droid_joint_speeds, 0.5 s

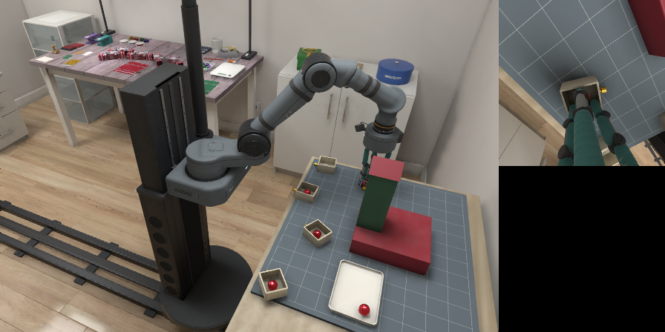R joints -29 7 31 88 -19 71 -7, 570 225 43, 0 1 -100, 14 -99 -1, 33. Torso joints 666. Base. Camera 561 -795 804, -32 73 -61, 92 40 0

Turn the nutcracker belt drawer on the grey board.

[-0.17, 0.23, 0.02, -0.05, -0.02, 0.04, 0.56, 0.82, -0.001, 0.000, 0.000, 0.000]
